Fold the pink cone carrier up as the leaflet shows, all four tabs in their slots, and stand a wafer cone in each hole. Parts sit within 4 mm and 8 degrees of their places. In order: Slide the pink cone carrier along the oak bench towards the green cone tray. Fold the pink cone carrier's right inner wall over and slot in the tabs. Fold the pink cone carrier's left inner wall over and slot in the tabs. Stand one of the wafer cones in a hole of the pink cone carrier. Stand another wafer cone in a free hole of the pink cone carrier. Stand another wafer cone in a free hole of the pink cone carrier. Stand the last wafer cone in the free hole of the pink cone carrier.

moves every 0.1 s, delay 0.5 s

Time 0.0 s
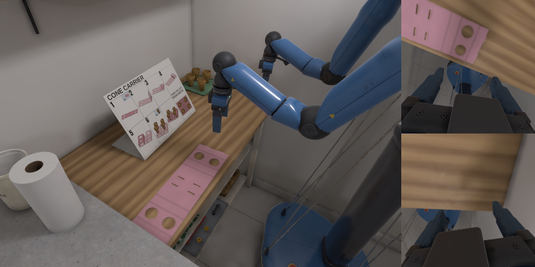C540 R589653543500600500532500595094e637607481 L521635433500600500532500595094e582600388

hold
B499502498
B497508494
B495516488
B492524481
B490531476
B488537471
B487542467
B486546464
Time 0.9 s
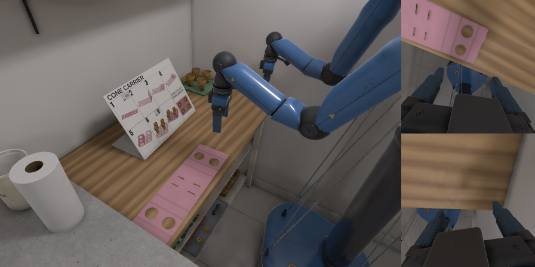C540 R591654542500600500534500594094e639607478 L521635433500600499534501594094e582600386

B485549461
B485550459
B485551460
B485550461
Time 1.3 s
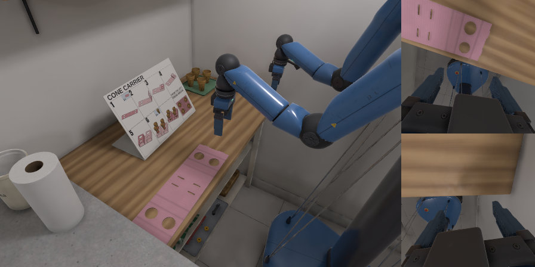C540 R604653527500600500543500590094e644607462 L524635426500600500543500590094e580600375

B485548462
B486544465
B488539469
B490533473
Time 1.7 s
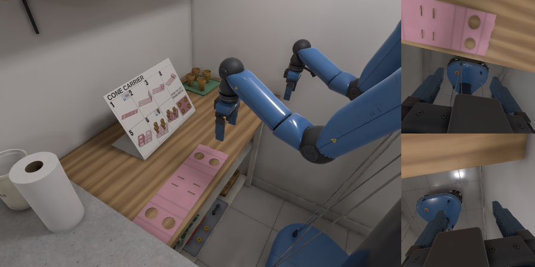C540 R616653511500600500553500585094e650607439 L525635419500600500553500585094e575600361

B491526478
B493519484
B496512491
hold
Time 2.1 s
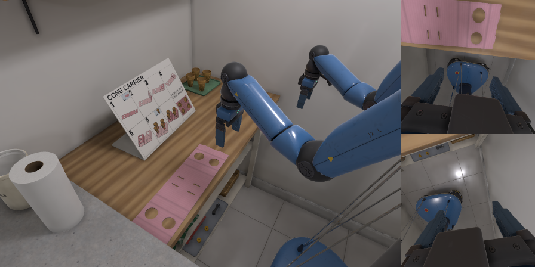C540 R627653493500600500562500579094e652607419 L526635412500600500562500579094e569600349

hold
hold
hold
hold
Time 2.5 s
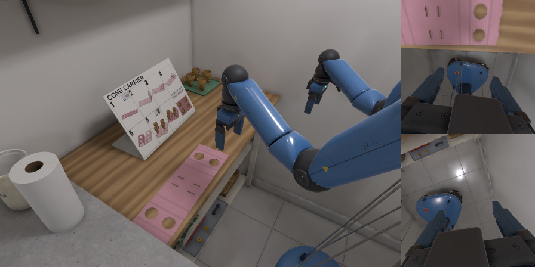C540 R631653485500600500566500575094e653607409 L526635409500600500566500576094e566600344

hold
hold
hold
hold
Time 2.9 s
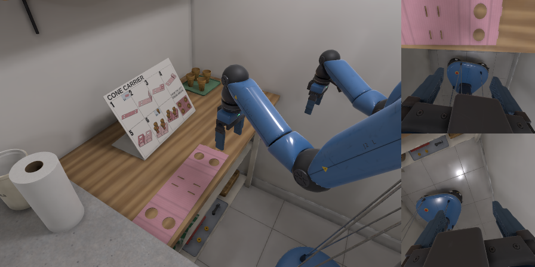C540 R631653485500600500566500575094e653607409 L527635409500600500566500576094e566600344

L499500500
R496501500503502501500 L495498497501499501500
R490501498507505503460 L488496492502498502460
R481501495513509507460 L477493484503496504460
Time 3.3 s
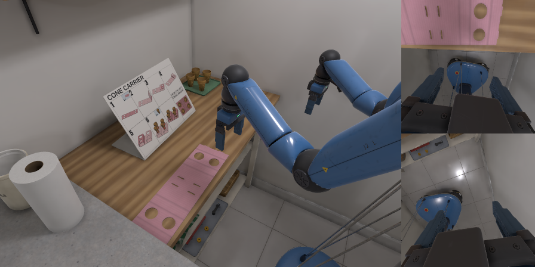C540 R631653485500600500566500575094e653607409 L526635409500600500566500576094e566600344

R472502492518513511460 L466490477505494506460
R466501488520515515500 L461488473506493509460
R463500485519516518500 L459487472507493511460
R462500481516515522460 L460488474508494512460
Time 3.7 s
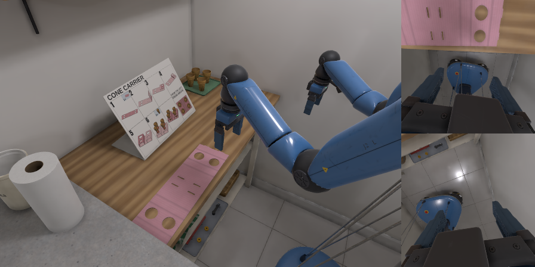C540 R629654485498600505568498573094e653608406 L524634408498600501564500576094e566600342

R461500478514514525460 L463488477508495512473
R461499476510513527466 L473491483505496509500
R462498475507512529500 L483494490503497506500
R464498476504510530500 L492497496
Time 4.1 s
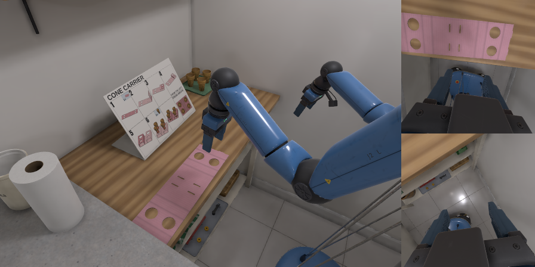C540 R615654480483592534584495555064e659610389 L507629397486598510557500582047e564602335

R467497477501508531500
R471494480499508532500 L500500500500500501500
R475492483498507531500 L500500500
R479490487497506531500
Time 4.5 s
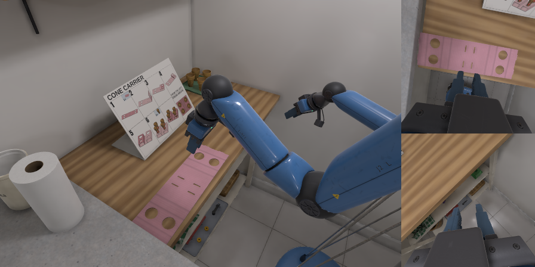C540 R598654470459574554590522537020e669607375 L495625389472594517551500586020e564604330

R483487492496506531500
R489485497495507530500
R494485502495506528500
R497485505496506525500
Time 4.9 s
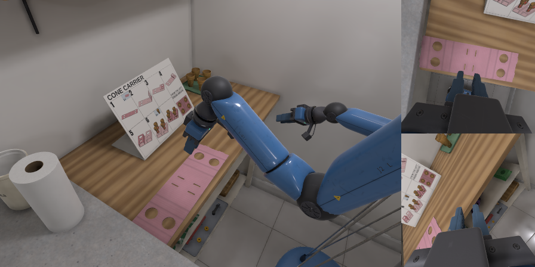C540 R585651462438549561574561527020e677606371 L494625389470594517551500586020e565604329

R499485506497504521500
R497489500497499516500
R492494493496494511500
R490496490496493509500
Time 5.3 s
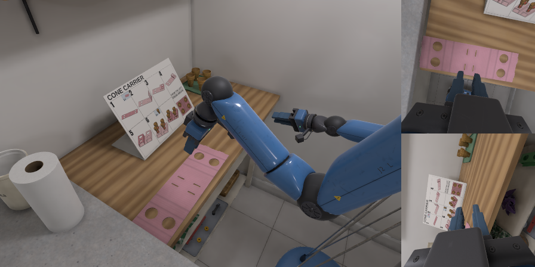C540 R579644461427519566537592514020e678605372 L494625389470594517551500586020e565604329

R490497489495492509500
R490498489493491509500
R491499491493492508500
R494499493495494506500
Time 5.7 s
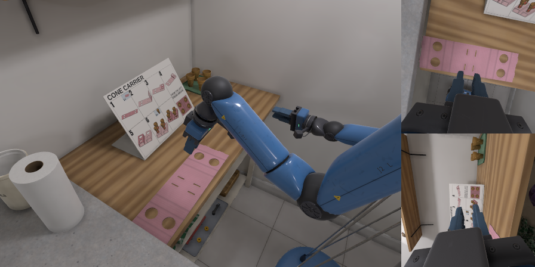C540 R578641460423507564517598510020e677606372 L494625389470594517551500586020e565604329

R497499495497497504500
hold
hold
hold
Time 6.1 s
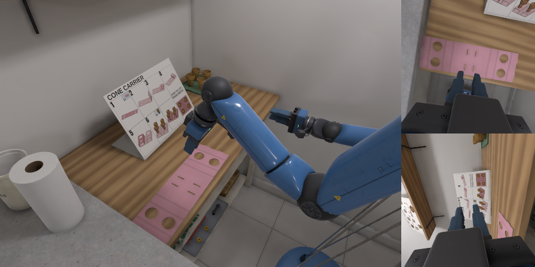C540 R573640456416502554504600502020e675606373 L494625389470594517551500586020e565604329

R500501500 L500501500
R500505500e499505500 L500505500e500505500
R500511500e500512500 L500511500e500512500
R500517500e500518500 L500517500e500518500
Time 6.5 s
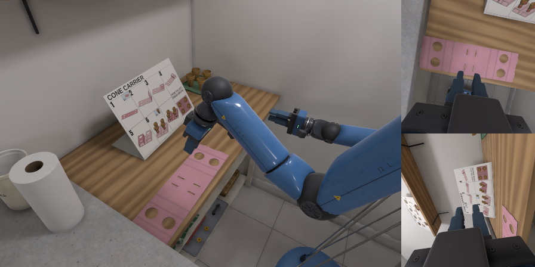C540 R573639455414500551500600500020e675606373 L494625389470594517551500586020e565604329

R500522500e499520500 L500521500e500520500
R499526500e498521502 L500526500e502521499
R500523500e498521501 L500524500e501521499
R500520500500499500500e500520500 L500520500e500520500
R500519500e500520499 L500518500e500520500
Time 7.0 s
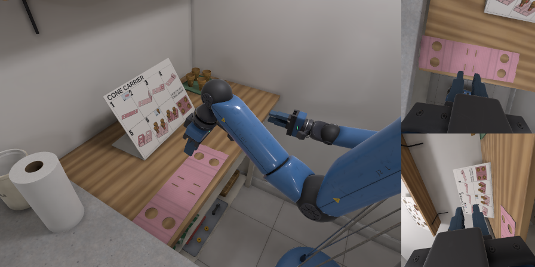C540 R573643455414500552500600500020e675611373 L494629389470594517551500586020e565609329

R500520500e500520500 L501519500e500520500
R500520500e501520500 L501520500e500520500
R500520500e501520500 L500520500e500520500
R500520500e501520500 L500520500e500520500
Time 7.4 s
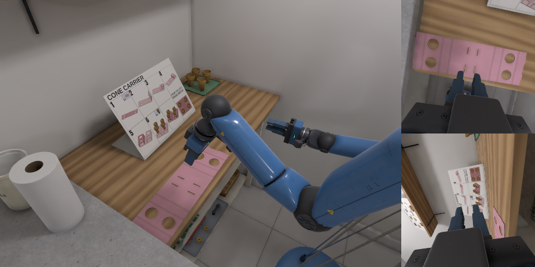C540 R573654455414500551500600500020e674620374 L494640389470594517551500586020e565618329

R500519499e501520500 L500519500e500520500
R500518499e501520499 L500518500e499520500
R501520500e501520500 L500519500e499520500
R500520500e500520500 L500520500e500520500
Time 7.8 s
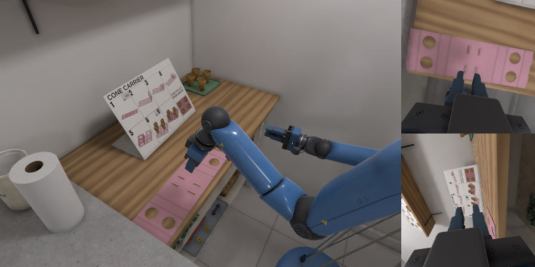C540 R572663455414500551500600500020e674629374 L494648389470594517551500586020e565627329

R500519500e500520500 L500520500e500520500
R500517500e501520499 L500517500e499520501
R500512500e502518498 L500511499e498517502
L500505499
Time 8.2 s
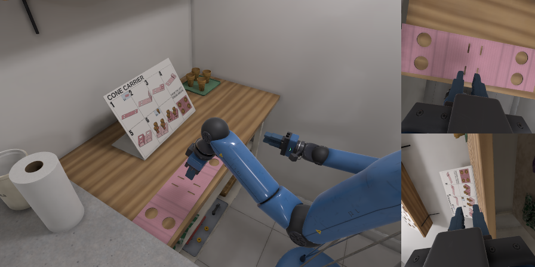C540 R572672455414500551500600500020e674638374 L494657389470594517551500586020e565636329

L500501500
hold
hold
R503500506 L494506503501500501500
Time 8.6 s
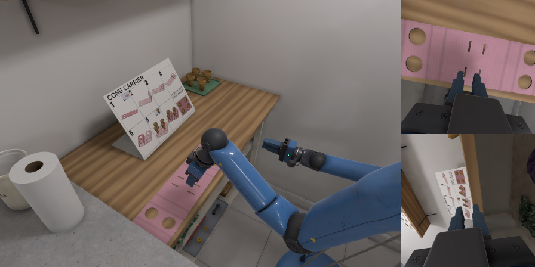C540 R573680455414500551500600500020e675647373 L494665389470594517551500586020e565645329

R506500513 L486512506502500503500
R509500523 L479518509503500505500
R513501532 L475522511504500507500
R517501538 L479522509503500506500
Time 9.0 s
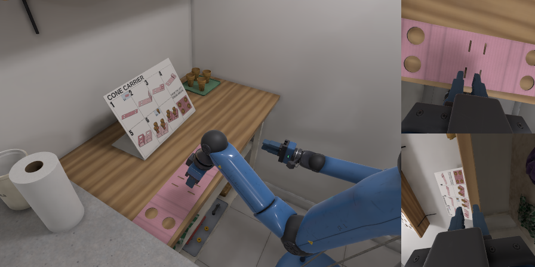C540 R572680455414500551500600500020e675647373 L494666389470594517551500586020e565645329

R519500541 L487519505502500503500
R519499543500501500500 L495513503
R518500542 L502508504501500501500
R517500540 L509506510
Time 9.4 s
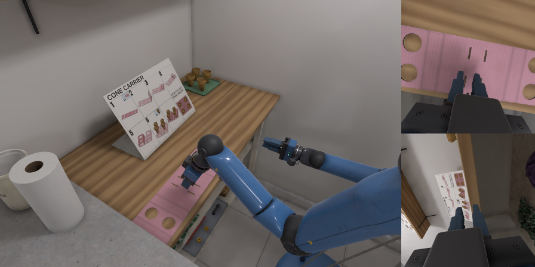C540 R576680462414500551500600500020e669648374 L487672392465592521551500586020e564644330

R515500536 L516506517
R510501527 L520506522
R506501517 L521506523
R503500508 L521506523
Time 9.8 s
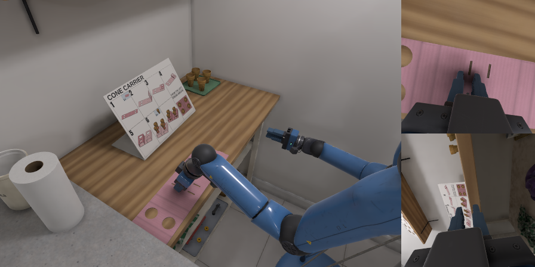C540 R584680480414500551500600500020e660650383 L482678394461589523551500586020e564644329

L522506522
L521506523
R499500500 L499500500500500500500
hold
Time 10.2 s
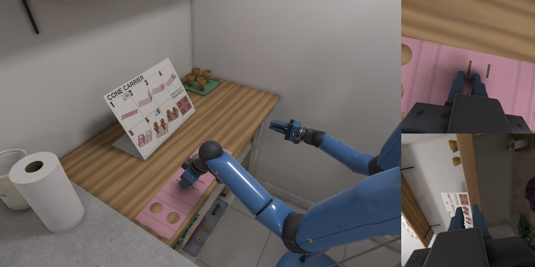C540 R590680494414500551500600500020e657650392 L489678403460589523551500586020e566644332

L499500501
hold
hold
L499500499500501500500
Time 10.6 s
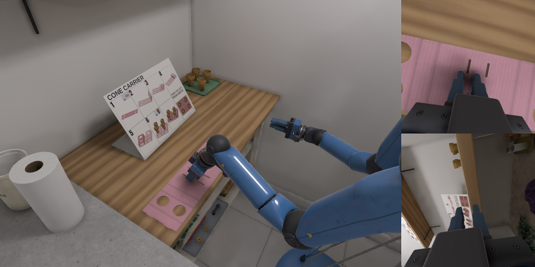C540 R591680495414500551500600500020e657650393 L493678406460589523551500586020e566644333

L497500498500502499500
L497502498500502499500
L498503499
L502503503
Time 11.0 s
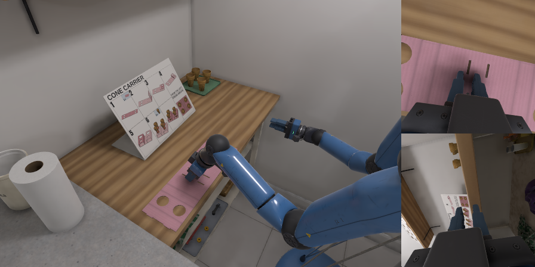C540 R590680495414500551500600500020e657650393 L492678406460589523551500586020e566644333

L506503507
L510503513
L513504516
L515504517
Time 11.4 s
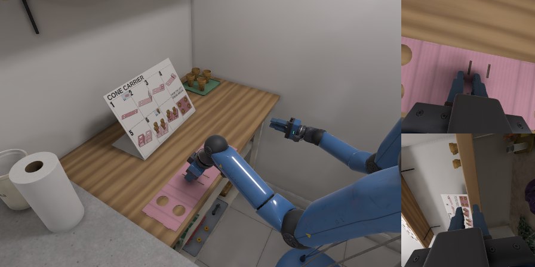C540 R590680495414500551500600500020e657650393 L491678406461589524553500585020e566644333

L515504518500501499500
L515504517
L515503517
L515504517
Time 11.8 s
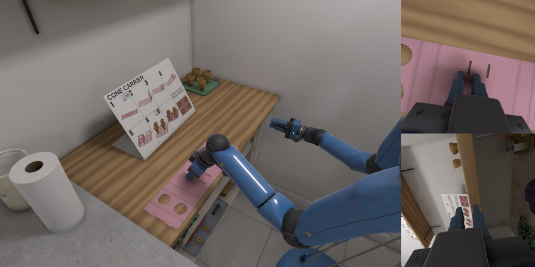C540 R590680495414500551500600500020e657650393 L494678409461589524553500585020e566644335

L514504517
L515503517
L515503517
L515503517
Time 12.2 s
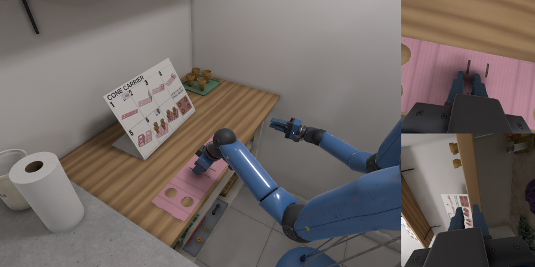C540 R591680495414500551500600500020e657650393 L500678416461589524553500585020e567643338

L515503517
L515503517
L514503516
L512503513
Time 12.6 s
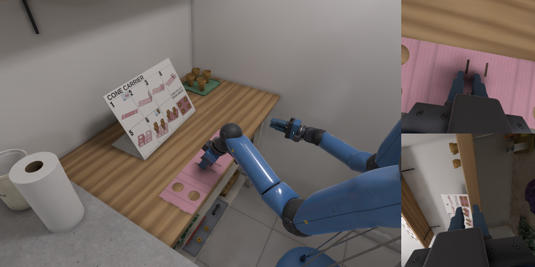C540 R591680495414500551500600500020e657650393 L506678423461589524553500585020e568642342

L508503510
L504503505
L502503502
hold
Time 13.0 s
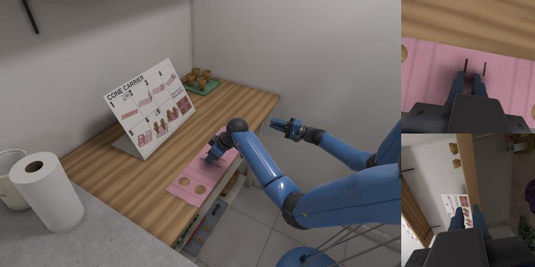C540 R590680495414500551500600500020e657650393 L512678430461589524553500585020e570640346

hold
R501500502 L501501500
R502500503 L500498499
R502500503500501500500 L496497496
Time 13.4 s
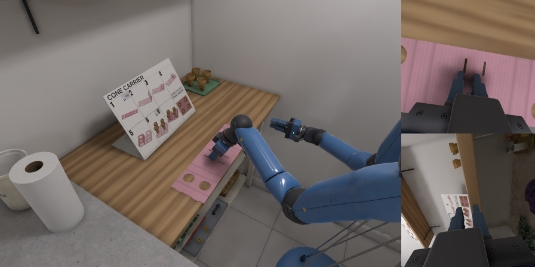C540 R590680495414500551500600500020e657650393 L515678434461589524553500585020e570640347

R501500502 L491497492500499500500
L491500491
R500499500 L493503492500499500500
L497504497
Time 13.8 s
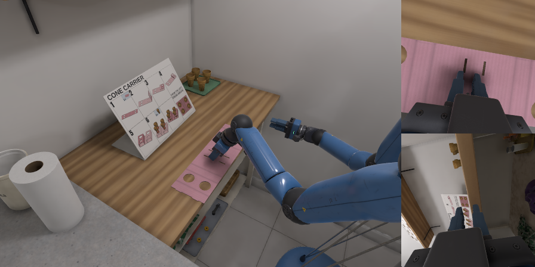C540 R591680496414500551500600500020e657650393 L515678433462589524554500584020e570640347

L502503503
L509503509
L514503514
L516503517
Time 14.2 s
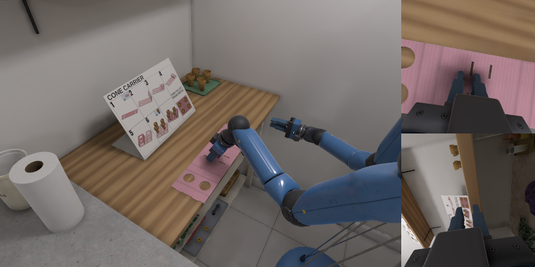C540 R591680496415500552500600500020e657650393 L512678430461589524552500585020e569640346

L517503518
L517503517
L517503517
R500500500 L517503517
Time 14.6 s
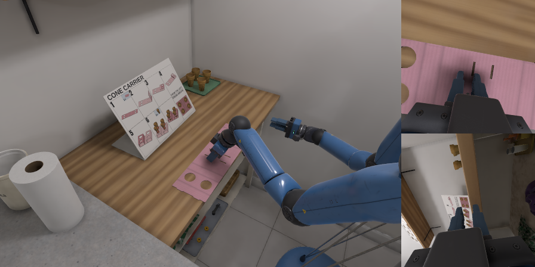C540 R591680496415500552500600500020e657650393 L515678434461589524552500585020e570639347

L516503517
L516503517
L517503518
L517503518
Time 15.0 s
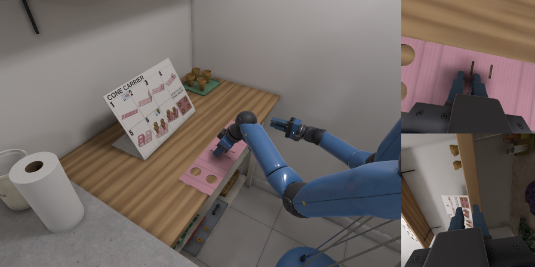C540 R591680496415500552500600500020e657650393 L522678440461589524552500585019e571637352

L517503518
L517503517
L517503517
L516503516
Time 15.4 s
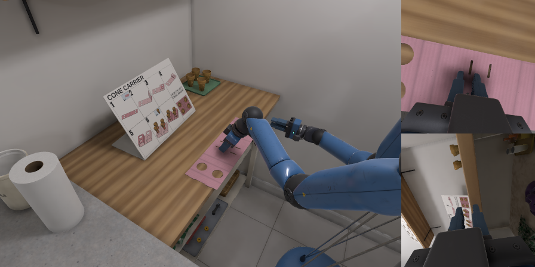C540 R591680496415500552500600500020e657650393 L529678447461589523552500585020e573635357

L514504515
L510504510
L505504505
hold
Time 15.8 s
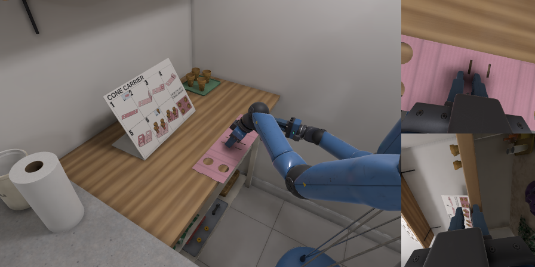C540 R591680496415500552500600500020e657650393 L536678455461589524552500585020e575631363

L502504501
hold
hold
R503500502500501500500 L502504502
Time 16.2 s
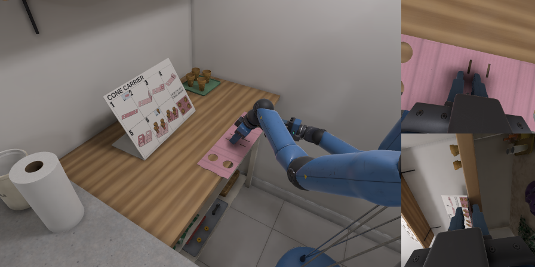C540 R591680496415500552500600500020e657650393 L539678459461589524552500585020e577628367

R506500502500502500500 L503504504
R506501502500502500500 L505504508
R505501503500502500500 L507504510
R503501503 L506504509
L504504506
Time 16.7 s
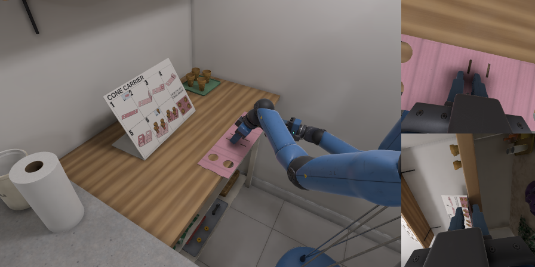C540 R592680496415500553500600500020e657650393 L540678459461589524552500585020e577628367

R500500501 L502504504
hold
hold
hold
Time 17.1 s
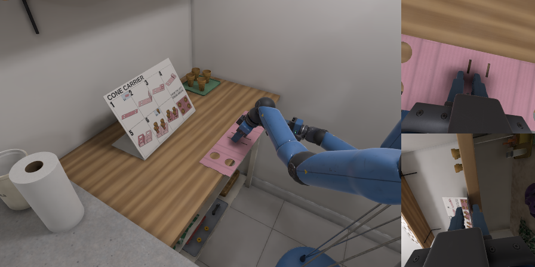C540 R594680497416500555500600500020e658650392 L542678462461589523552500585020e578626370

hold
hold
R499501501
hold
R500501501
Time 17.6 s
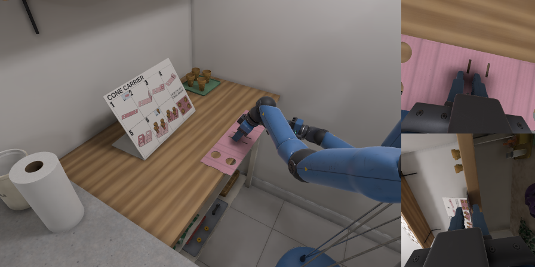C540 R594680497416500555500600500020e658650392 L543678463461589524552500585020e578625371

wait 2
R497501503
R494500505
R490500508
R488501509
R490501508
R494501506500500500480
